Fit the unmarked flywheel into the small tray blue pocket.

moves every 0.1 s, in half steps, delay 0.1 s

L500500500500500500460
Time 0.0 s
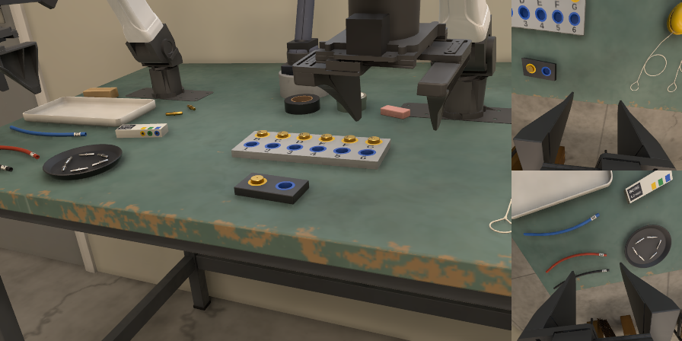C524 R402543445502600502586500449075 L529544370500600501586501449075

L485502507496500501460
L463504521490500503460
L440508537484500506480
L422510547481500508500
L415516551481498508500
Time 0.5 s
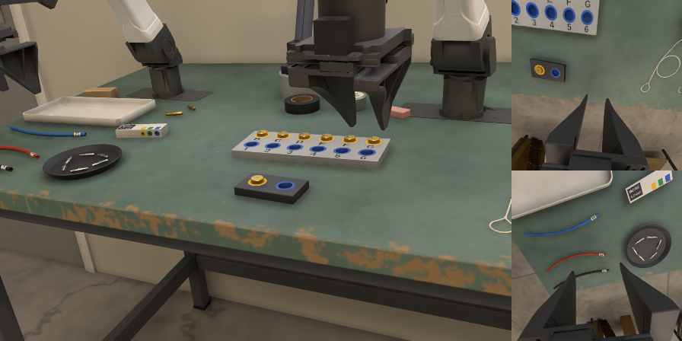C524 R402543445502600502586499449075 L521546375498600494586499449030

L416522549481498508500
L419530547480500507500
L419538544481500505500
L425542542484500506500
L440540532485500504500
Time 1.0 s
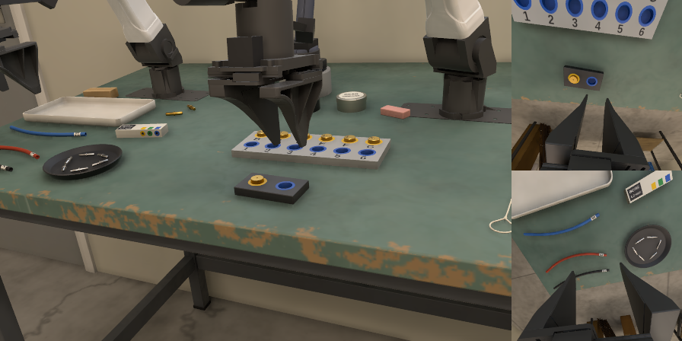C524 R402543445502600502586499449075 L499553387492597479587497450030

L461536522490500503500
L479532512493500501500
L492526506
hold
L500510503
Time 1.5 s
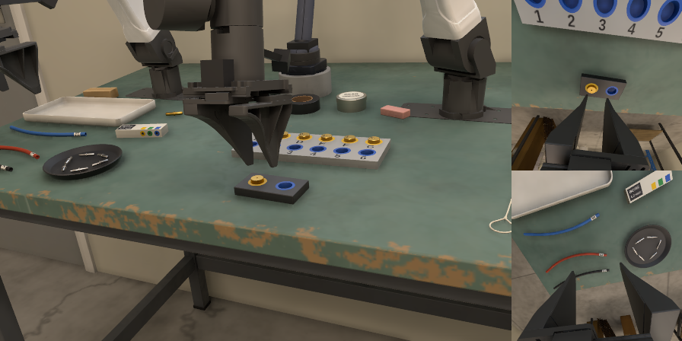C524 R402543445502600502586499449075 L492559391489595472587495450030

hold
hold
hold
L495508504501500504500
L488510507502500509500
L488510510502500509500
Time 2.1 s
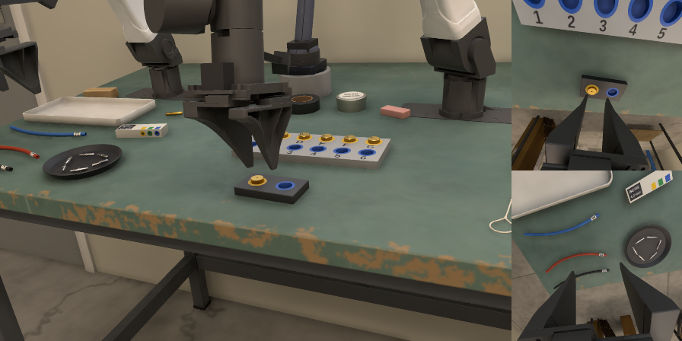C524 R402543445502600502586499449075 L492560391488595472587496450030

L491508505502498509500
L494512505501498504500
L495518507501500502500
L498516501
L498516501
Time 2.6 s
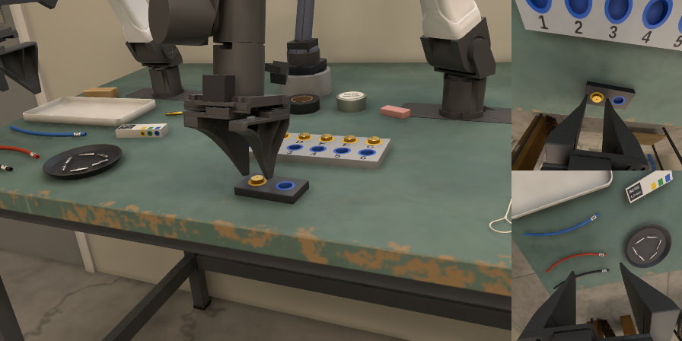C524 R402543445502600502586499449075 L490564392484595474587501451030

L500514500
hold
L498512504
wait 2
L501514502502500499482
hold
L501514502
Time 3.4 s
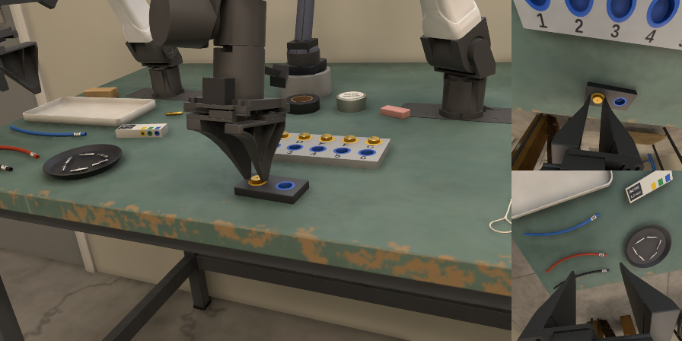C524 R402543445502600502586499449075 L490564392483595473587501451015

L503514503503500497495
L501514504503500497500
L501514504503500497495
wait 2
L498498504500500500500
L497486503501500502500
L502482499504500499500
L502482496507500496500
L511480488516500491500
L521484482525500487500
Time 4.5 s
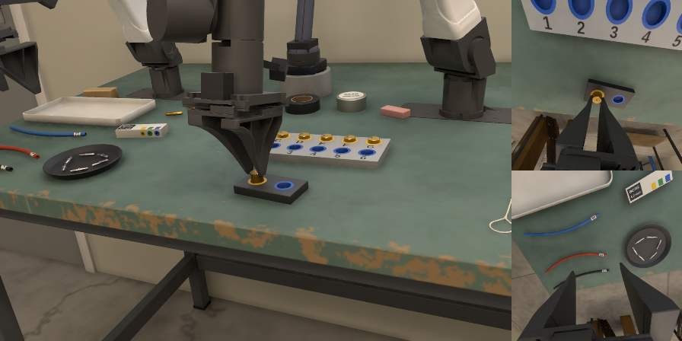C524 R402543445502600502586499449075 L490562392485596476587501451015

L530490480525500487500
L533500483518500490500
L527504488
L519506492
L515508496
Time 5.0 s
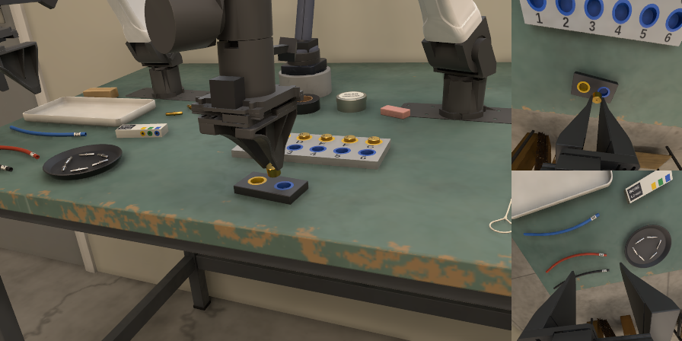C524 R402543445502600502586499449075 L496560388492599491587502451015

L512506498
L506502498
hold
hold
hold
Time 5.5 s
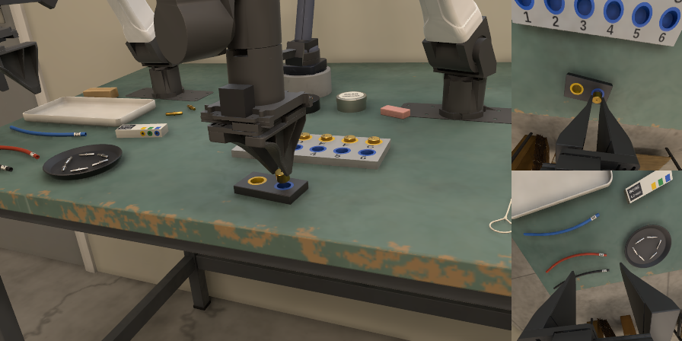C524 R402543445502600502586499449075 L499562387494599491587501451015

hold
L503508500499500498500
L507518499499500496500
L507518496
L500512497
L495508494
L491508492498500501500
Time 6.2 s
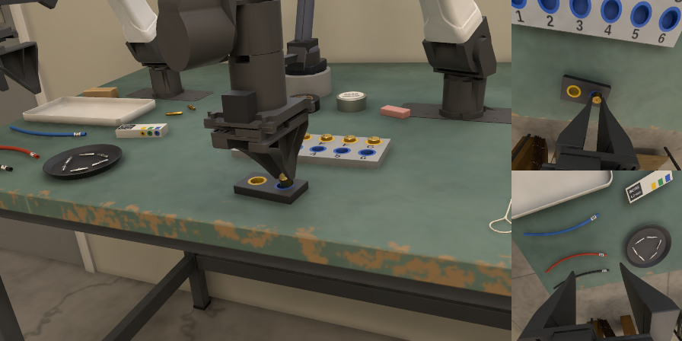C524 R402543445502600502586499449075 L500563387495599491587500451015

L492506494494500505500
L499504498490500506500
L503502503484500509500
L502502506479500510500
L502502506479500512500
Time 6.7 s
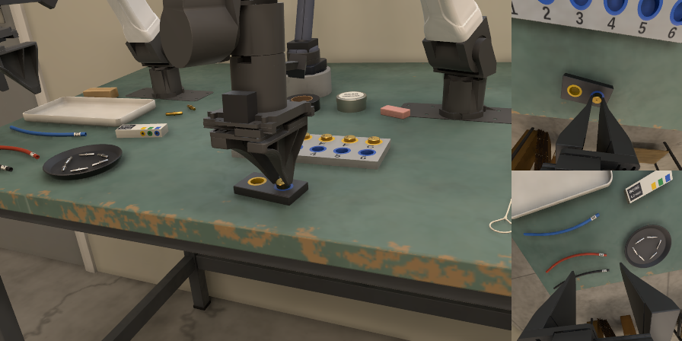C524 R402543445502600502586499449075 L498564387491598484587500451015

L503500503481500511500
L501498502
L500496500494500502500
L500496500
L500496500498500501500
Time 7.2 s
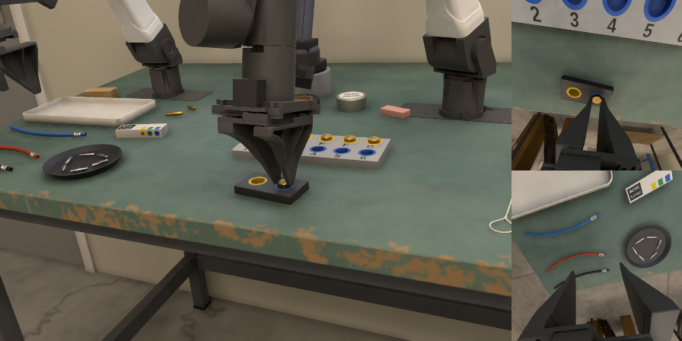C524 R402543445502600502586499449075 L498564387485595473587500451015

hold
hold
L497492500498500501517
L499488498
L497484500
L496480501
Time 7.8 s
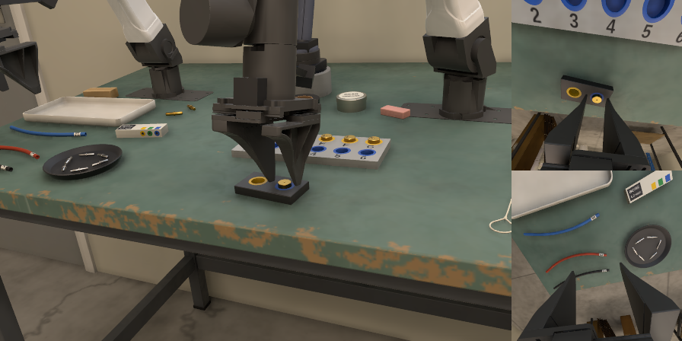C524 R402543445502600502586499449075 L499563387485595473587500451032

L497470500
L498454501
L502430506
L505410509
L505410509
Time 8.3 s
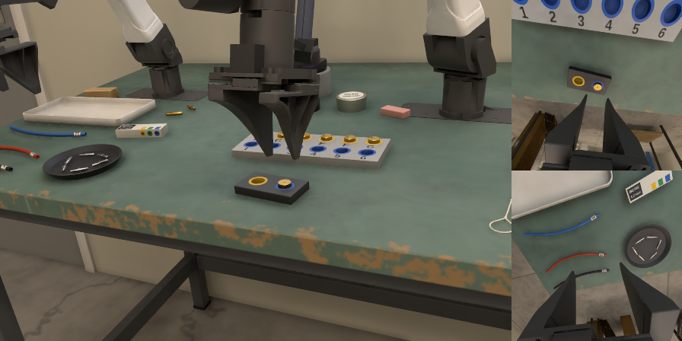C524 R402543445502600502586499449075 L499553388484595472587500451032

L504428507
L505456506
hold
hold
hold
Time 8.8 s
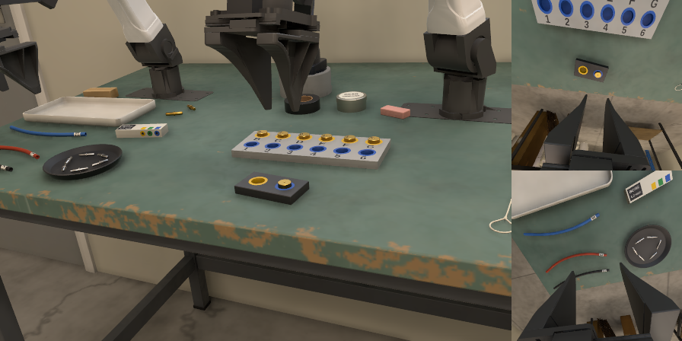C524 R402543445502600502586499449075 L500542389484595473587500451032

hold
hold
hold
hold
hold
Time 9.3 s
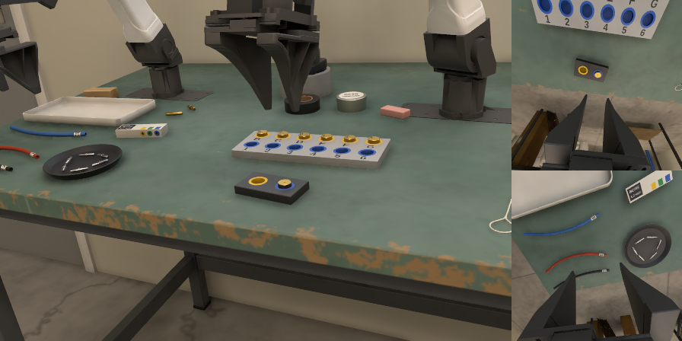C524 R402543445502600502586499449075 L500542389484595473587500451032

hold
hold
hold
hold
hold
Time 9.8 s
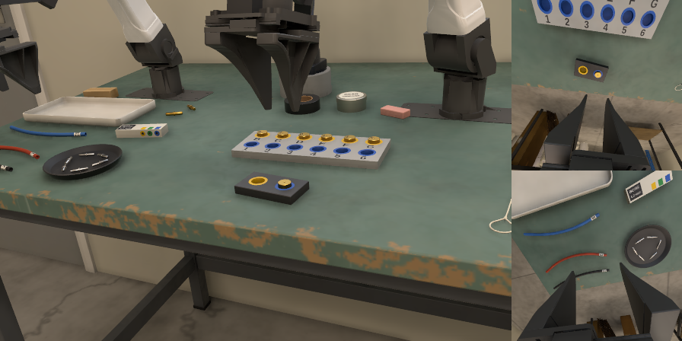C524 R402543445502600502586499449075 L500542389484595473587500451032

done
